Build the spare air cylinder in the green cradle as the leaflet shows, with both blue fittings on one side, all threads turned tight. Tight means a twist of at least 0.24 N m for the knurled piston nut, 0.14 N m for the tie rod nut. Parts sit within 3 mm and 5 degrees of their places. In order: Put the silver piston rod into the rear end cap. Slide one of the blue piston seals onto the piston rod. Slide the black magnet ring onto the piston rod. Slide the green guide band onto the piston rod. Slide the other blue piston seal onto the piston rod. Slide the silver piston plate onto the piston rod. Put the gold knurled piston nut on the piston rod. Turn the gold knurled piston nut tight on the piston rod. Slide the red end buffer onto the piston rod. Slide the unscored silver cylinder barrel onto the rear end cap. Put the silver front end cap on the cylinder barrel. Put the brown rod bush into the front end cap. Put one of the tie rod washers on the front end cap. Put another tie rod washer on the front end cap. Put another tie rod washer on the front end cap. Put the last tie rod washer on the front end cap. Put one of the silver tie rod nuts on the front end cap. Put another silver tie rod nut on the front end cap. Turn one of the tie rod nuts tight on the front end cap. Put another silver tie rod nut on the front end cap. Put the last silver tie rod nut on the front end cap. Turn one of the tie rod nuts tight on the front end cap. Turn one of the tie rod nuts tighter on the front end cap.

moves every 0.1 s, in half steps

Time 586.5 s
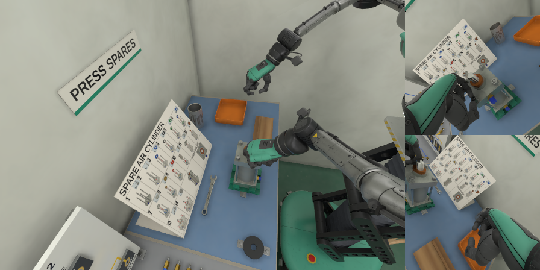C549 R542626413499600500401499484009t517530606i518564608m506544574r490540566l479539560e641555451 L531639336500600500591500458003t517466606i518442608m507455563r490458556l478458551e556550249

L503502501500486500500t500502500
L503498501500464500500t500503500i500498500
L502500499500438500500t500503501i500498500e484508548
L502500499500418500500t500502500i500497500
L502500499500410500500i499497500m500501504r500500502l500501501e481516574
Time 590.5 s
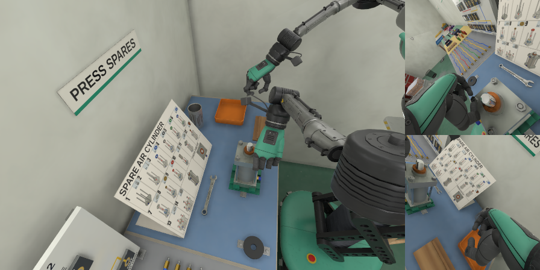C549 R542626413499600500401499484009t517530606i518564608m506544574r490540566l479539560e641555451 L533639336500600500538500592005t517468607i518439608m506457573r491460565l479461559e552562281

L500500500500458500500t500501500i500505500
L499500498500488500500t501500499i500500499
L499500498500516500500t501496498i501502498m500500499r499500499l500500498
L499500498500536500500t501495498i501503498m500500497r500500497l501500497
L498500496500560500500t500497499i500502499r500500497
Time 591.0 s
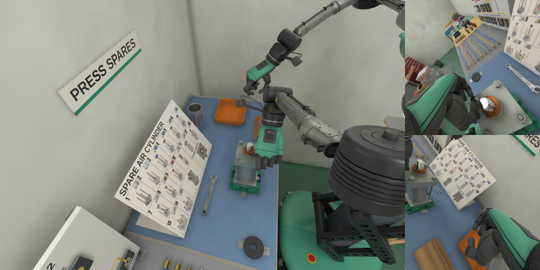C549 R542626413499600500401499484009t517530606i518564608m506544574r490540566l479539560e641555451 L533639336500600500533500594003t518467606i519442607m506457572r490460564l479461558e552563282

L496500497500582500500t500496499i500503499m500500497r500500497l501500497
L496500497500590500500i500504499m500500497r500500497
L496500497500592500500t500495498i501505498m500500497r500500497l500500498e503464447
Re500504500 L497500499498590501500t500494497i501506497m500500497r500500497l500500498
L497500499498590501500t500493497m500500497l500499498
